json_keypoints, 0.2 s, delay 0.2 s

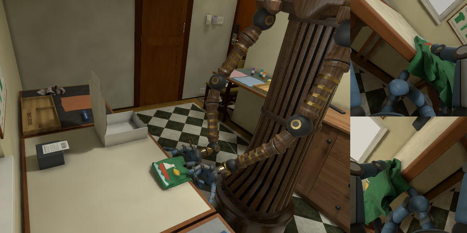R 711 -87 727, 100 1 -7, -7 0 -100, 67, tips 0 -77 179, 146 0 157, 0 9 178, 26 0 113. L 709 71 718, 100 -2 -7, 7 0 100, 67, tips 0 77 179, 146 0 157, 0 -10 179, 26 0 113. Base. Camera 1299 762 1568, -49 -74 -47, -86 51 9
{"right": {"points": [591.4, -89.2, 735.3, 714.3, -87.5, 770.1, 708.0, -87.4, 683.1], "thumb": [0.0, -77.4, 178.8], "index": [146.3, 0.0, 157.3], "middle": [-0.4, 9.5, 178.4], "ring": [25.8, 0.0, 113.4]}, "left": {"points": [589.2, 73.8, 726.0, 711.7, 71.4, 761.5, 706.0, 71.2, 674.7], "thumb": [0.0, 76.8, 178.9], "index": [145.5, 0.0, 157.4], "middle": [0.2, -9.8, 179.0], "ring": [25.8, 0.0, 113.5]}, "base": [0.0, 0.0, 0.000]}

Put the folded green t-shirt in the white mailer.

{"right": {"points": [587.0, -88.8, 742.3, 709.8, -87.0, 777.2, 703.5, -86.8, 690.2], "thumb": [0.0, -77.6, 178.8], "index": [145.5, 0.0, 157.9], "middle": [-0.4, 9.3, 178.4], "ring": [25.4, 0.0, 112.8]}, "left": {"points": [586.2, 73.8, 736.2, 708.8, 71.4, 771.4, 703.0, 71.3, 684.7], "thumb": [0.0, 77.0, 178.8], "index": [145.4, 0.0, 157.5], "middle": [0.2, -9.4, 178.5], "ring": [25.5, 0.0, 112.9]}, "base": [0.0, 0.1, 0.000]}
